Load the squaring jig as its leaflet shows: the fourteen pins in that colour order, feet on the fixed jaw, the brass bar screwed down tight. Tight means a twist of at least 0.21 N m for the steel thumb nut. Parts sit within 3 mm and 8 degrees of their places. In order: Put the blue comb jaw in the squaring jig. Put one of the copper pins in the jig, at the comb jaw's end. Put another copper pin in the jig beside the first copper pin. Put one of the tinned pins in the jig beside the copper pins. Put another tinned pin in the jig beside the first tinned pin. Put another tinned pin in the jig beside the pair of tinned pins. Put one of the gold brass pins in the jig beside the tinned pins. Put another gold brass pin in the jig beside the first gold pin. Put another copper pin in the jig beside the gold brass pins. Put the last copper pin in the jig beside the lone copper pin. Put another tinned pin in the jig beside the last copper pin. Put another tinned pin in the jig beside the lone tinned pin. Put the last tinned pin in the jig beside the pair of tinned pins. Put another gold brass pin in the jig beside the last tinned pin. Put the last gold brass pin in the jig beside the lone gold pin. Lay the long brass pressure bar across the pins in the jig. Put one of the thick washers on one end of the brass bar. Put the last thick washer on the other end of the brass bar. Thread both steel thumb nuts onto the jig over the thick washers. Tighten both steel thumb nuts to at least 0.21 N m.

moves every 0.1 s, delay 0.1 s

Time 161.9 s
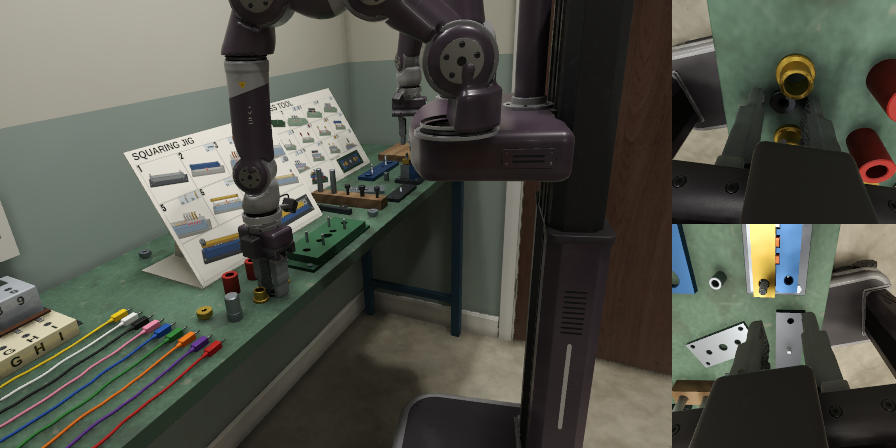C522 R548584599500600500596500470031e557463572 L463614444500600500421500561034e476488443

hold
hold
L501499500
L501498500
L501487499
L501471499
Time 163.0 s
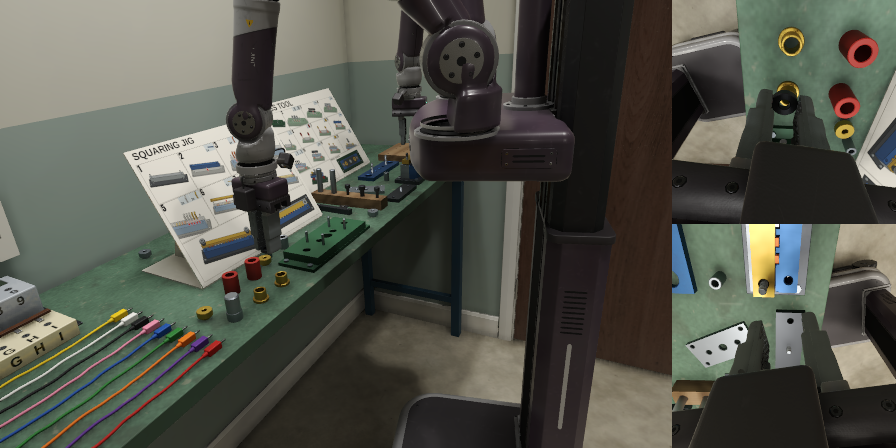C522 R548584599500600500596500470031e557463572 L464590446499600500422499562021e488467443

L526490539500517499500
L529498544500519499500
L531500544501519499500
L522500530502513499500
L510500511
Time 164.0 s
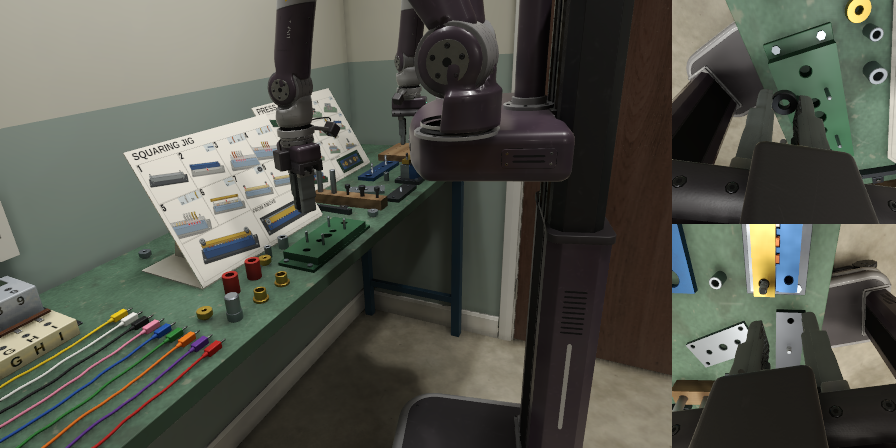C522 R548584599500600500596500470031e557463572 L479583470500600500448500585021e500460459

B503492480
B505488470
B507484462
B508481454
B509478446
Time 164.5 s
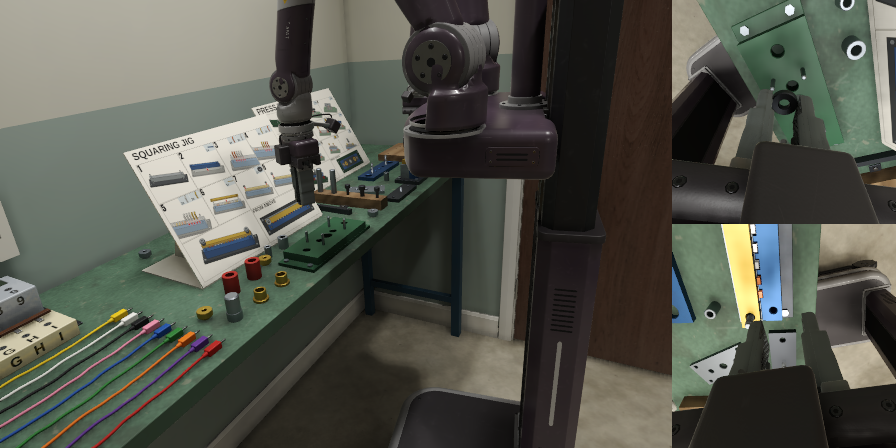C522 R559583606500600500592500462031e565463579 L478583484500600500456500590021e498460471

B511476439
B511473434
B512471429
L501499500500500501500 B512470425
B512468423
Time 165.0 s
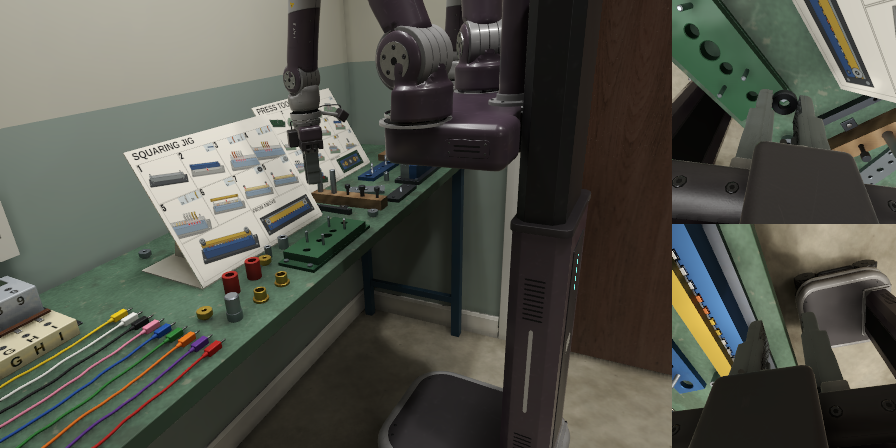C522 R588583621500600500581500441031e588463593 L481583522500600500478500598021e498460505

B513467421
B513468421
B513468422
L500499498 B512469424
B512470427
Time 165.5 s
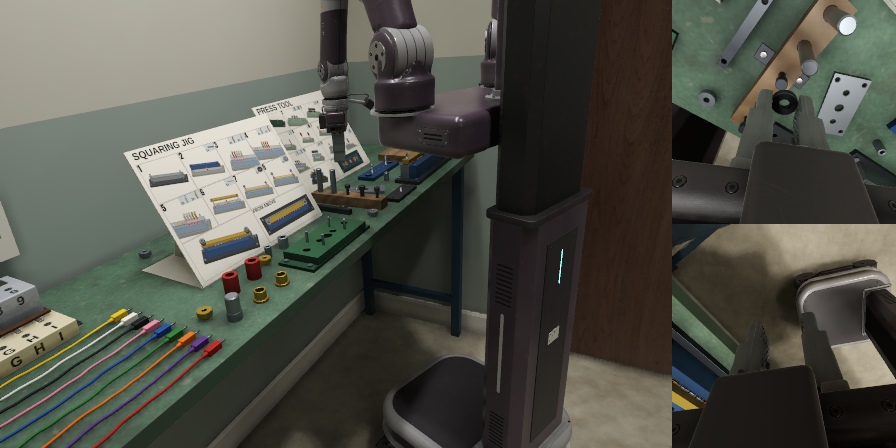C522 R630584629500600500559500419031e621463602 L498583567500600500509500600021e509460545

B511472431
B510474436
B510477443
B509480450
B507483458
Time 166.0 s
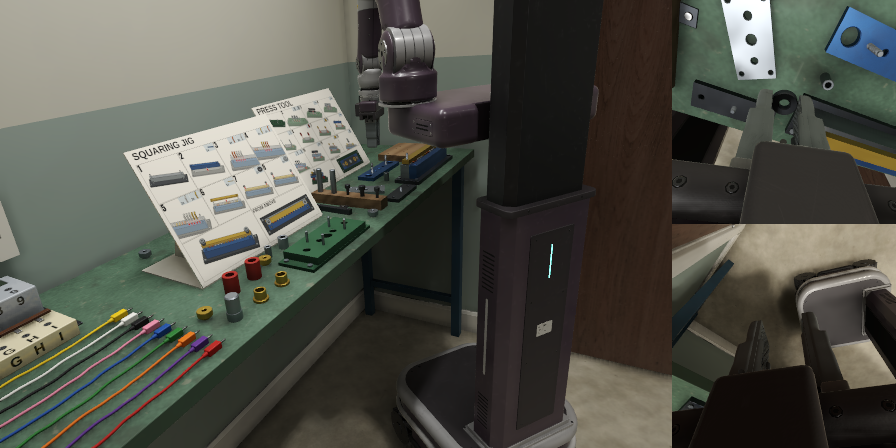C522 R667584625500600500537500407031e651463602 L523583599499600500534500594021e527460575

B506487467
B505490475
B503494484
hold
hold
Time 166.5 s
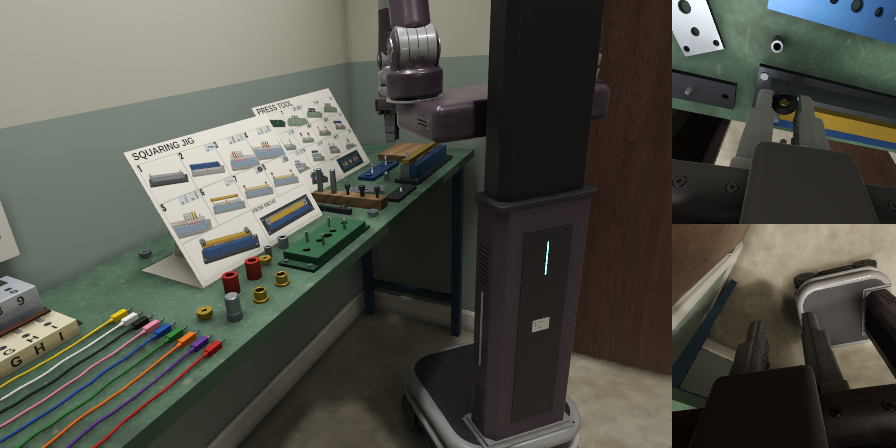C522 R682584621500600500525500403031e664463599 L536583612500600500545500589021e538460587

hold
hold
hold
L513501491
L524504482500501500500
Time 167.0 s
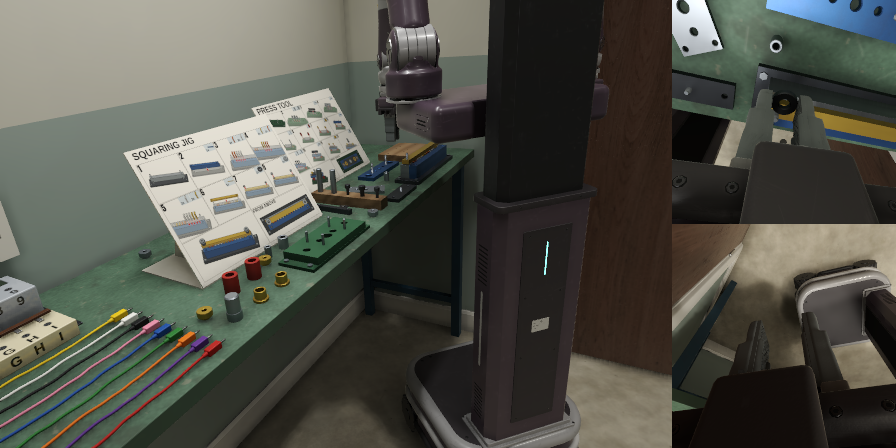C522 R682584621500600500525500403031e664463599 L536583612500600500545500589021e538460587

L524510483
L518515487
L509511492
L502504497
hold
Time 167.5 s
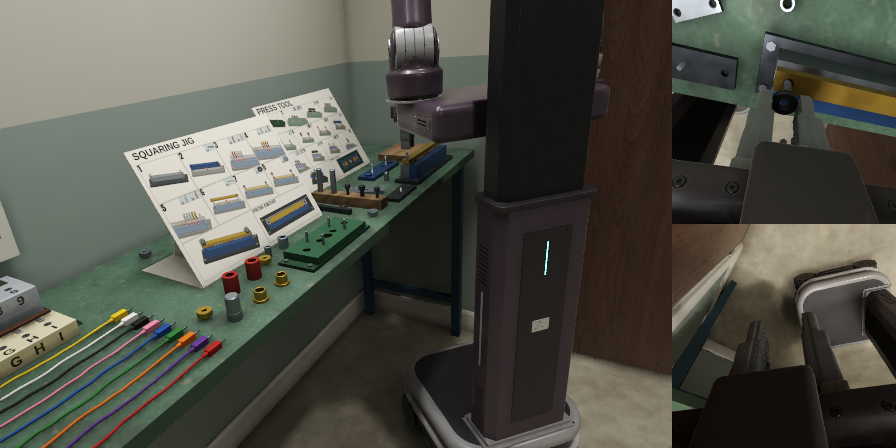C522 R682584621500600500525500403031e664463599 L547589605499600500546500589021e546463589

hold
L500503499
L501506500500500499500
L500507501
L500508500501500499500
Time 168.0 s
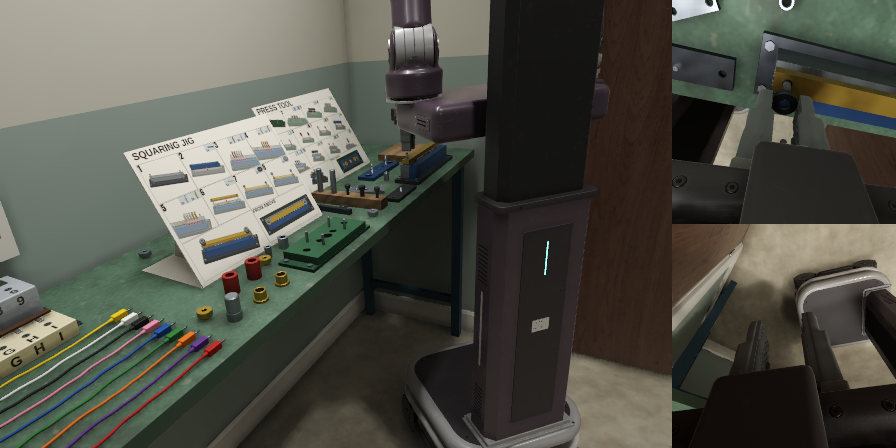C522 R682584621500600500525500403031e664463599 L547590605500600500546500589021e546465590

L500510499
L499511499
L500510499
L500506499
hold
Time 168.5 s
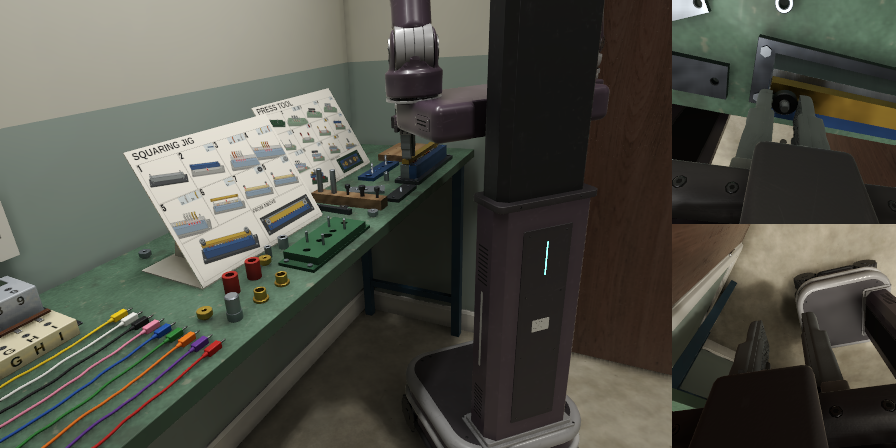C522 R682584621500600500525500403031e664463599 L547596605501600501546499589021e546470592

L499500500
hold
hold
L500499499500500500510
hold
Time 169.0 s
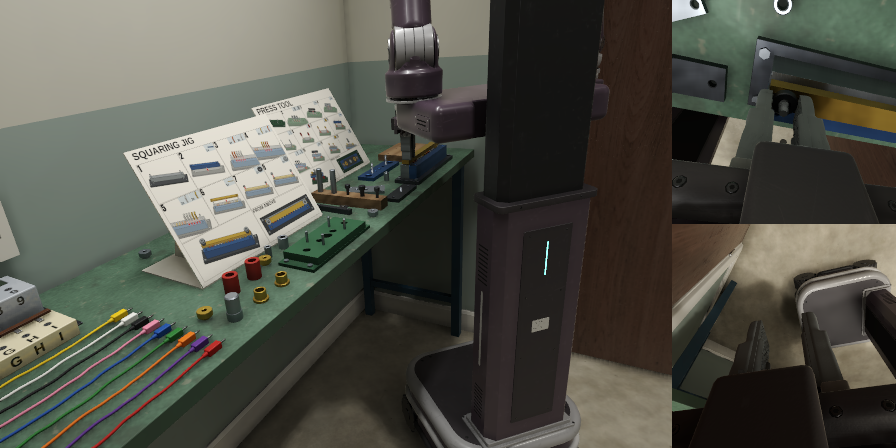C522 R682584621500600500525500403031e664463599 L547597606501600501546499589021e546471592

hold
hold
L499495499
L496474498
L490454494500502500503
L474458486500510500500
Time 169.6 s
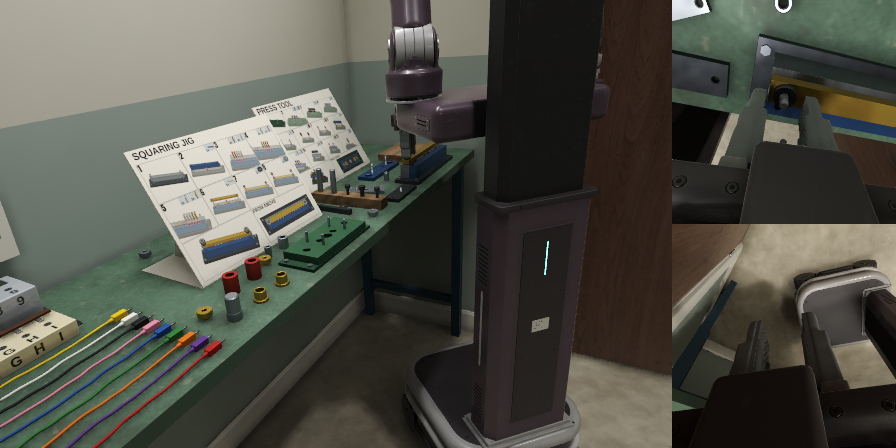C522 R682584621500600500525500403031e664463599 L547592606501600501546499589031e545466590

L457472479500519500500
L448481475499523500500e466484476
L445485474499523500500e466487476
L444486474500522501500e469490474
L444487473500523502500e473491473
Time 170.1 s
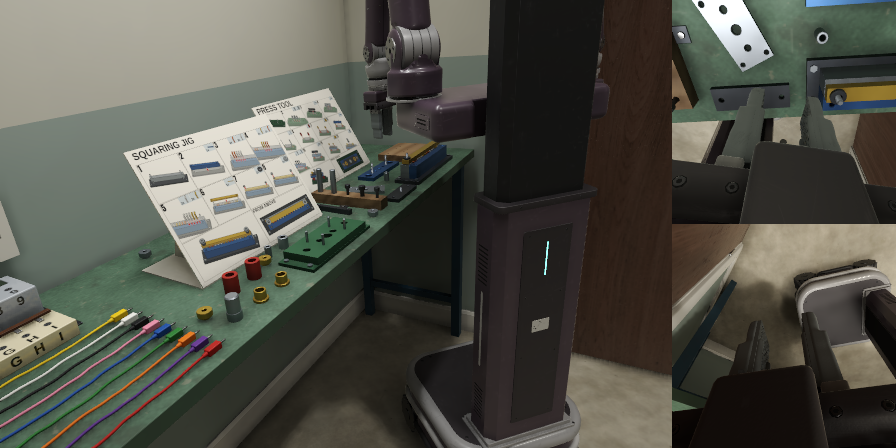C522 R682583621500600500525500403031e664463600 L525576595503600501572497569034e530452573

L445487472499523502500e476493475
L444486472499523502500e478494476
L443486474499523502500
L443487475499523502500
L442488478499523501500
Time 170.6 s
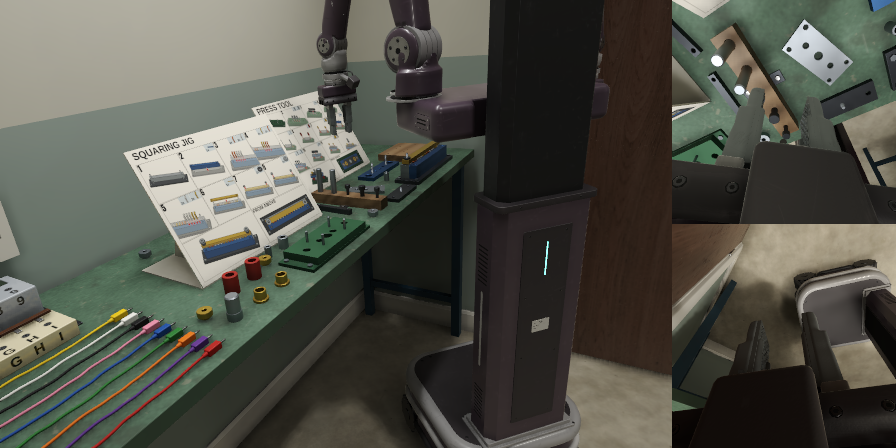C522 R682583621500600500525500403031e664463600 L494568580502600502595497532034e517448559

L441489483499524501500
L443491489499523502500
L446493495500522502500
L447495500500521501500
L447496504500521501500
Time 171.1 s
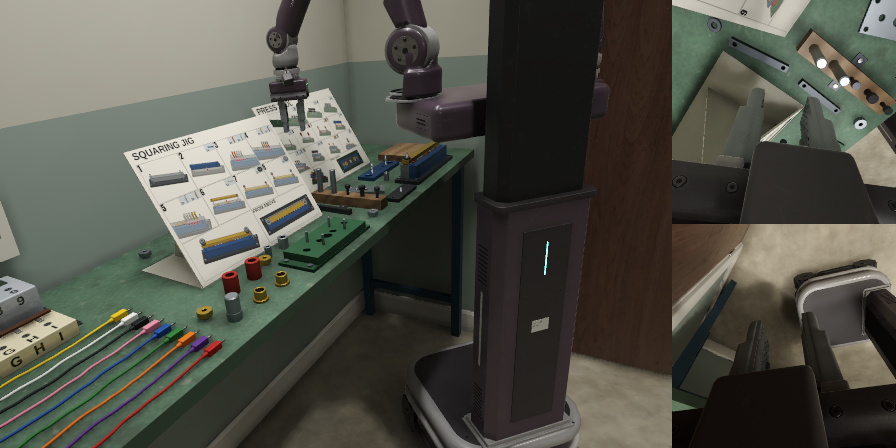C522 R682583621500600500525500403031e664463600 L463563572502600501599498489034e503452554

L447498507500522502500
L451502507500521502500
L465516505500514501500
L480531502500507501500
L491539500
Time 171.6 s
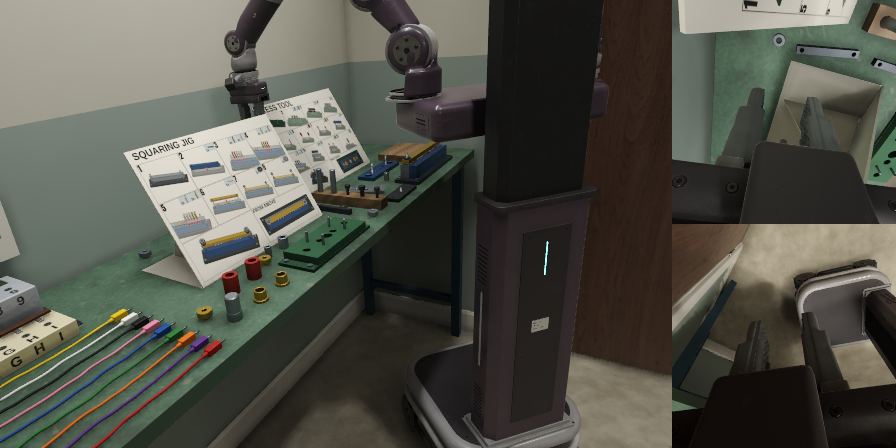C522 R682583621500600500525500403031e664463600 L438565575502600500589498454034e488464556

L498541498
L501542498
L502542499
L502543499
L501540499
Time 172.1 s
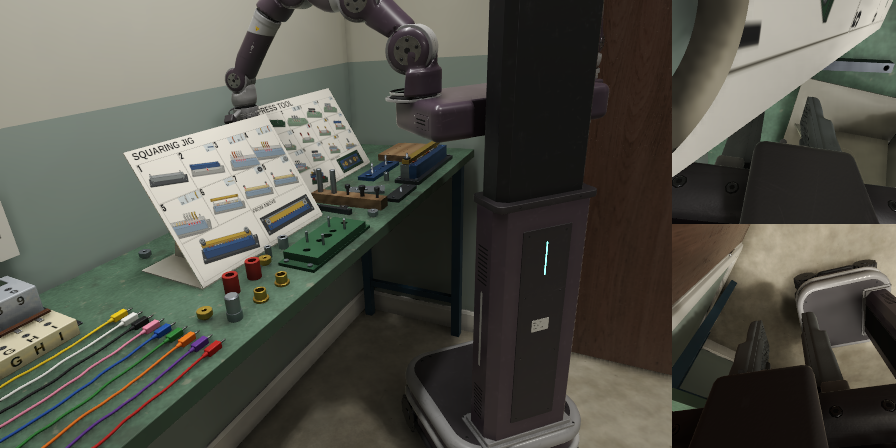C522 R682583621500600500525500403031e664463600 L436588575502600500588498452034e478479559

L501524498
L501507499
hold
hold
L501500499
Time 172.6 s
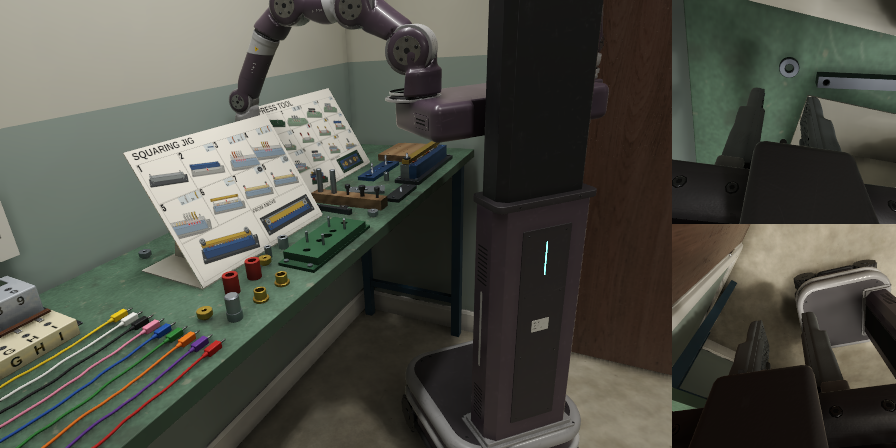C522 R682583621500600500525500403031e664463600 L436599574501600500588499452034e475486560

L501500499500501500500
L502507500
L504520502
L504528502
L502527500
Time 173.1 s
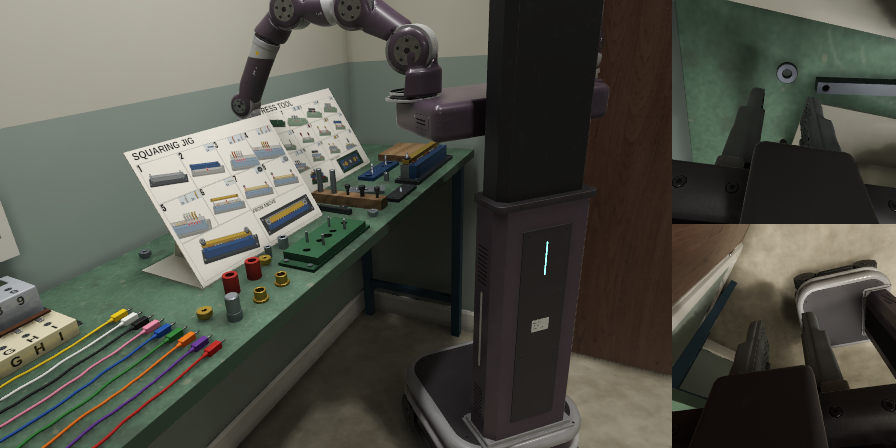C522 R682583621500600500525500403031e664463600 L436603575501600500587499451034e474489561

L500522500
L501515499
L501507499
L500502499
hold
